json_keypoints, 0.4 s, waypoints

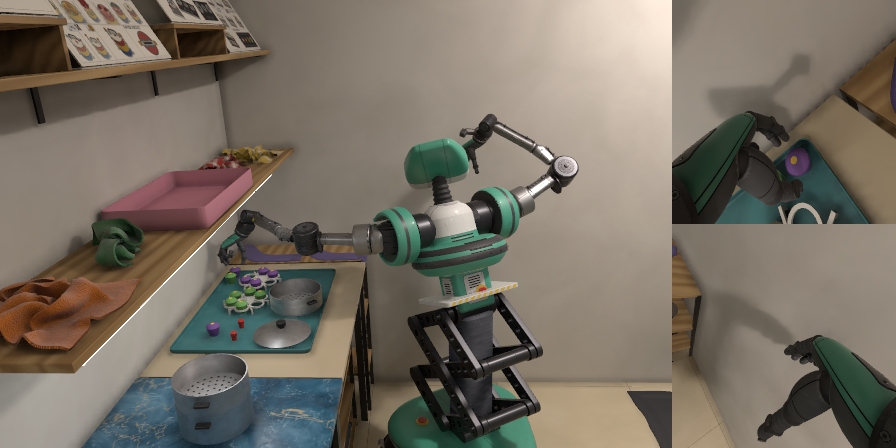R 418 -325 344, 1 0 -100, 100 0 1, 96, tips 15 -12 123, 21 106 124, 4 106 125, -13 107 122, -28 104 102. L 676 629 69, -1 0 -100, -62 -78 1, 56, tips 15 -11 124, 24 -82 125, 6 -83 125, -10 -40 66, -21 -39 60. Base. Camera -1439 1052 885, 88 -36 -31, -41 -91 -8
{"right": {"points": [416.8, -325.0, 464.1, 360.2, -325.1, 343.4, 476.2, -325.3, 344.8], "thumb": [14.9, -12.0, 123.1], "index": [21.1, 105.6, 124.2], "middle": [3.9, 106.3, 125.3], "ring": [-12.5, 106.7, 121.6], "little": [-28.2, 104.4, 102.2]}, "left": {"points": [676.6, 629.4, 189.3, 652.1, 599.0, 69.6, 699.6, 658.6, 69.0], "thumb": [15.2, -11.2, 124.0], "index": [23.7, -82.3, 125.3], "middle": [6.2, -82.6, 124.9], "ring": [-9.7, -40.1, 66.0], "little": [-21.4, -39.2, 59.7]}, "base": [0.0, 0.0, 0.000]}

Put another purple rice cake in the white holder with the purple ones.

{"right": {"points": [415.3, -325.6, 463.8, 359.8, -325.7, 342.5, 475.8, -325.8, 345.0]}, "left": {"points": [677.4, 629.6, 187.8, 653.5, 600.4, 67.6, 701.6, 659.8, 67.9], "thumb": [15.4, -10.9, 124.0], "index": [23.9, -82.6, 125.4], "middle": [6.3, -81.9, 125.3], "ring": [-9.7, -40.2, 66.2], "little": [-20.8, -39.3, 58.1]}, "base": [0.1, 0.1, 0.000]}
